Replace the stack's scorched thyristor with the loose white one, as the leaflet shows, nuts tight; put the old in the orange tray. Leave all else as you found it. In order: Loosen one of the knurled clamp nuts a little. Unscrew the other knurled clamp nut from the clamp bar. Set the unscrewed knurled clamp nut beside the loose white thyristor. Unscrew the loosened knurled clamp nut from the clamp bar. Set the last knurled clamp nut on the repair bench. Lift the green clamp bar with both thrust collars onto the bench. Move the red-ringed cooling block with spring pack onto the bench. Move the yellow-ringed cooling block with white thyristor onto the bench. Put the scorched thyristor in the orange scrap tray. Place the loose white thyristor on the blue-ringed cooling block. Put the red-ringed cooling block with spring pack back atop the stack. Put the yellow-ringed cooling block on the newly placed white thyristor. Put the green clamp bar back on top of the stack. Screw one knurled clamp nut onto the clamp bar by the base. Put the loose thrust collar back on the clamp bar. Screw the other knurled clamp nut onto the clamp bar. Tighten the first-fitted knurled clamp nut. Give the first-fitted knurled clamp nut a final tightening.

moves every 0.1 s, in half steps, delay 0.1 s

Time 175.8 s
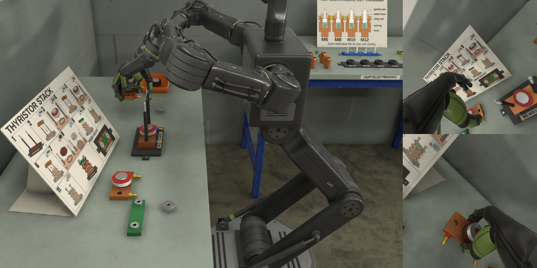C531 R435655606500600509400500499047t515517624i524579625m507579625r490542556l478541552e499597669 L451631526500599485600500502067t515495624i524412626m506412625r490459566l479461559e499583457

R501386499 L484512399
R507392502 L485524401501500499500
R524420522500498500500 L485540406503502500500
R541454546500496500500 L485556418
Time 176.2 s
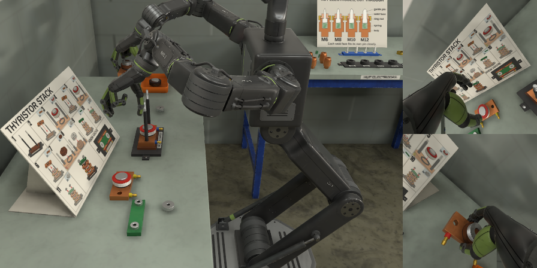C531 R435636607499600509400499499047t515517624i524579625m507579625r490543556l478542551e501591668 L447634508501599487600500501067t515495624i524412626m506412625r490459566l479461559e507589445

R554480565500496500500e563510551 L490572438e535542464
R555490566500496500500e565516551 L494584456500500500500e525538477
R547496555e554520539 L496592470e512536483
R533494538500498500500e540516528 L499592482501500501500
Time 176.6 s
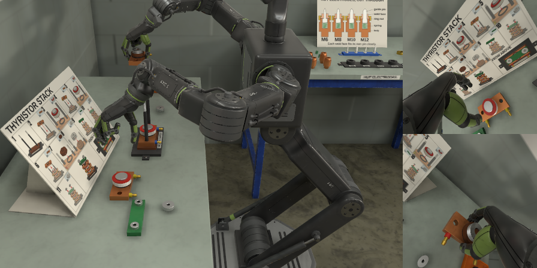C531 R446631620499600509400499496047t515517624i524579625m507579625r490543556l478542551e517594680 L444652493501599488600499501067t515495624i524412626m506412625r490459566l479461559e515601436

R518492519e521508513 L500576489
R508492503501498499500e506500503 L503554494
R503492497 L501526499
hold
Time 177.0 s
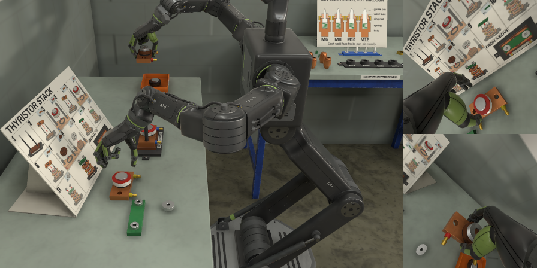C531 R449631624499600509400500494047t515517624i524579625m507579625r490543556l478542551e520595682 L443666491500599488600500501067t515495624i524412626m506412625r490459566l479461559e515605436

L503496500
hold
hold
hold
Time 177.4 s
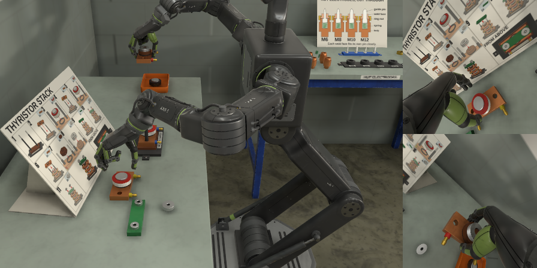C531 R449631624500600509400500494047t515517624i524579625m507579625r490543556l478542551e520595682 L443667491500599488600500501067t515495624i524412626m506412625r490459566l479461559e514606436

L507514499500502500500t500499501
L510530499500504500500
L510550499
L507560499
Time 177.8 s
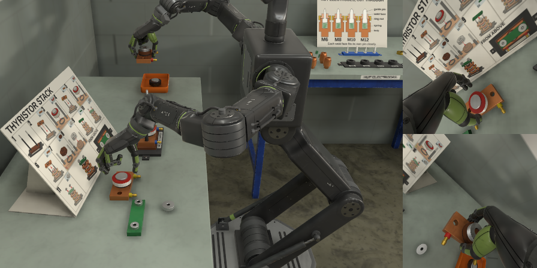C531 R449631624500600509400500494047t515517624i524579625m507579625r490543556l478542551e520595682 L444673491500599488600500499066t515494625i524412626m506412625r490459566l479461559e514608435

L504554499
L501538499
L501518499
L503504500
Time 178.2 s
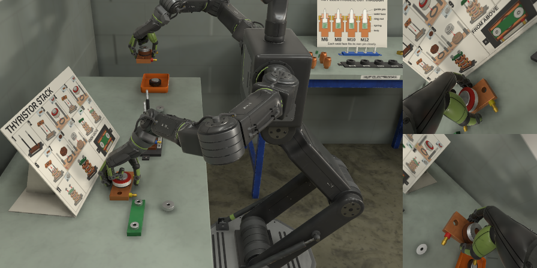C531 R449631624500600509400500494047t515517624i524579625m507579625r490543556l478542551e520595682 L444682491500599488600500499066t515494625i524412626m506412625r490459566l479461559e513612436

hold
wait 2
L503496500t500497500i500504500m500505500
hold
Li500504500m500505500
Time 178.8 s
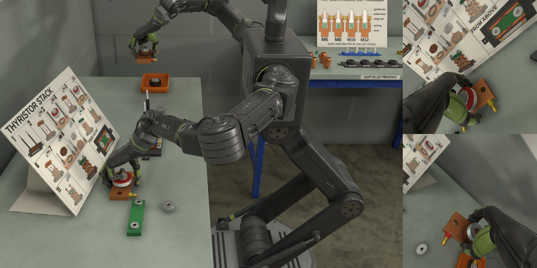C531 R449631624500600509400500494047t515517624i524579625m507579625r490543556l478542551e520595682 L444682491500599488600500499061t516492625i524415626m506416625r490459566l479461559e513612436

Lt499497500i500505500m500505500
Li500505500m500505500
Lt500497500i500505500m500505500
Lt500497500i500499500m500500499
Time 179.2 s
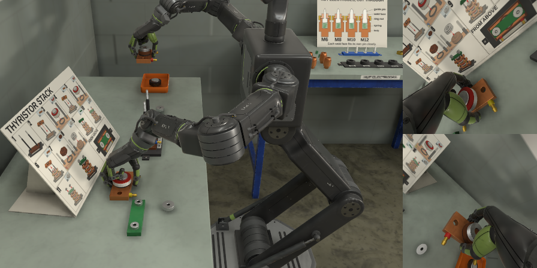C531 R449631624500600509400500494047t515517624i524579625m507579625r490543556l478542551e520595682 L444682491500599488600500499055t515489625i524419626m506419626r490459566l479461559e513612436

Li500499500m500499500
Lt500496500
Lt500496500
Rt505543485m498478493r500501500 Lt500496500
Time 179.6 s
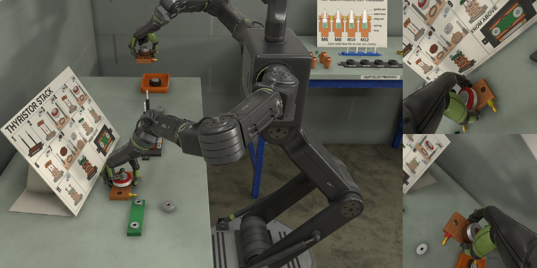C531 R449631624500600509400500494047t515517624i524579625m507579625r490543556l478542551e520595682 L444682491500599488600500499052t515486625i524418626m506418626r490459566l479461559e513612436

Lt500494499i500504500m500504499
Lt502477495i499512498m500512497r500500498l500499498
Lt503462488i498520496m499520494r500500497l501500497
Lt504458485i498522496m499522494
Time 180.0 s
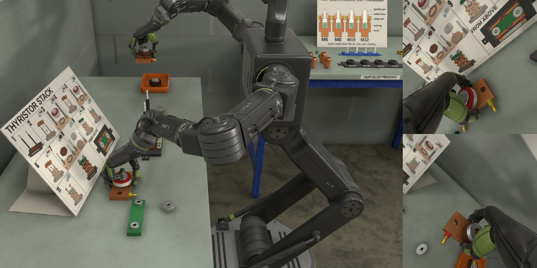C531 R449631624500600509400500494047t517516625i523579625m505578625r490543556l478542551e520595682 L444682491500599488600500499048t515483624i524420625m506420625r490459564l479461558e513612436

L501498499t504457484i498523495m499523493r500500497l501500497
Lr500500497
L501494499l500500498
Rt502543484 L501476499r500500497l500500498
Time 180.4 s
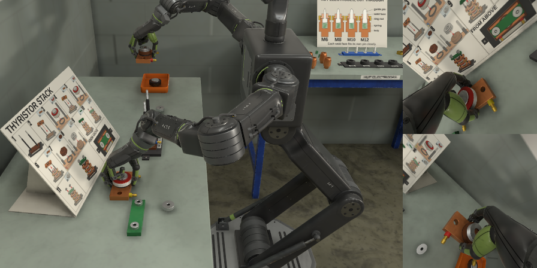C531 R449631624500600509400500494047t517516625i523579625m505578625r490543556l478542551e520595682 L444682491500599488600500499047t515482624i524420625m506420625r490460561l479461555e513612436

L501452499e504476499
L500414500r500499497l500499498
L501382501
L503372506
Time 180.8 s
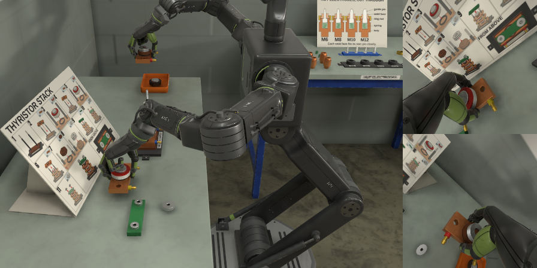C531 R449631623500600509400500494047t516516624i523579625m505578625r490543556l478542551e520595682 L444668490500599488600500499047t516483624i524420625m506420625r490459558l479460552e516606435

L504376510r500499498l500499499
L502380520e493452513
L505386534e483446522
L511398555e468450533
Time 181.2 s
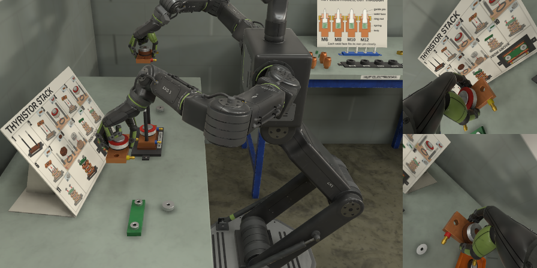C531 R449631623500600509400500494047t516516624i523579625m505578625r490543556l478542551e520595682 L445647493500599488600500499047t516483625i524420625m506420625r490458557l478459551e516600435

L517412575e458450543
L519434592e448450555
L522454601499498501500e443450568
Rt502543484 L523472605e442456575
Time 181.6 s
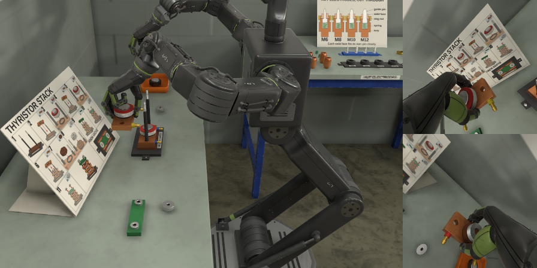C531 R449631624500600509400500494047t516516624i523579625m505578625r490543556l478542551e520595682 L449631513500599488600500499047t516483625i524420625m506420625r490458556l478459551e505587448

L523482608500498500500e442462584
L523490608e446468588
L523490608t502457484r500499499l500499499e450472595
L523490605e457476599
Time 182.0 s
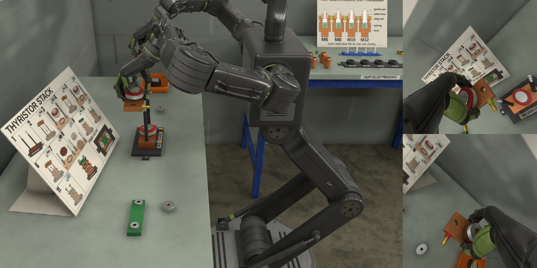C531 R449631624500600509400500494047t515516624i523579625m505579625r490543556l478542551e520595682 L453630534500599488600500500047t516483625i524420625m506420625r490458556l478459551e496581461

L522492598499498501500e464480598
L517500575e474488577
L513504548e483496549
L508502517e492502521
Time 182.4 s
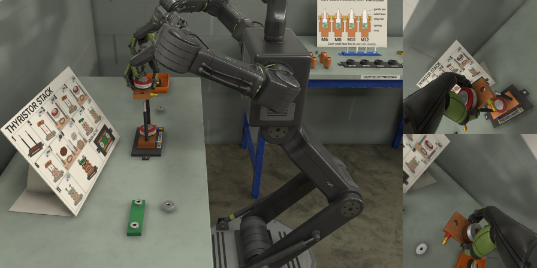C531 R449631624500600509400500494047t515516624i523579625m505579625r490543556l478542551e520595682 L457631554500599487600500501047t515483625i524420625m506420625r490457556l478458550e488577483

L504496502e498502507
hold
hold
hold
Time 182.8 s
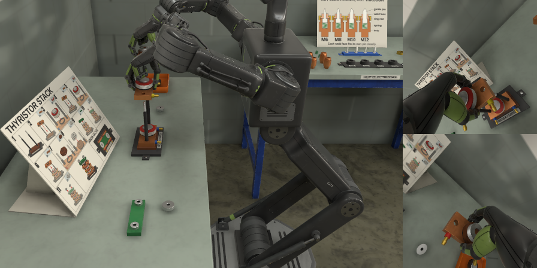C531 R449631623500600509400500494047t515516624i523579625m505579625r490543556l478542551e519595682 L457632554500599487600500501047t515483625i524420625m506420625r490457556l478458550e488578483

hold
L504492499
hold
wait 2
Rt502543485m500478493 L506504500496500498500
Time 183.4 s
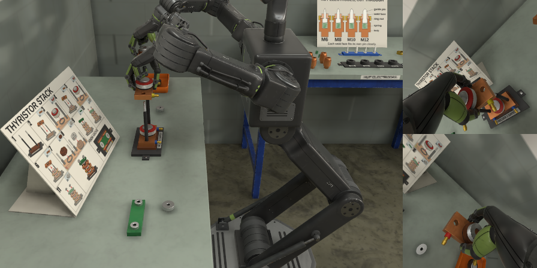C531 R449631624500600509400500494047t515516624i523579625m505579625r490543556l478542551e520595682 L457632555500599487600500501047t515483625i524420625m506420625r490457556l478458550e488578483

L506516503492500497500
L504526502
L501530499497500500500e491512508
L504546496e488520508
